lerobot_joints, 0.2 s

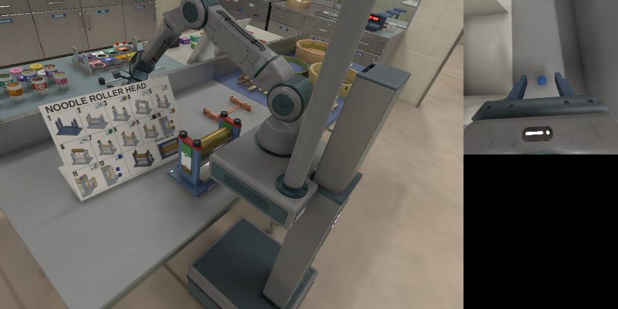R joints -6 60 1 80 -136 -45 -112, 661 188 70, 1 51 -86, 100 -7 -3, 58. Torso joints 595. Base. Camera -248 714 717, 44 -64 -63, -76 -64 12
{"j1.pos": -6.2, "j2.pos": 59.8, "j3.pos": 1.4, "j4.pos": 79.7, "j5.pos": -136.4, "j6.pos": -45.0, "j7.pos": -111.5, "grip.pos": 52, "t1.pos": 594.7, "forward.pos": 0.0, "left.pos": 0.0, "turn_left.pos": 0.0}

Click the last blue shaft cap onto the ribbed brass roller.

{"j1.pos": -6.0, "j2.pos": 61.1, "j3.pos": 1.9, "j4.pos": 79.3, "j5.pos": -137.0, "j6.pos": -44.0, "j7.pos": -114.6, "grip.pos": 53, "t1.pos": 594.8, "forward.pos": 0.0, "left.pos": 0.0, "turn_left.pos": 0.0}
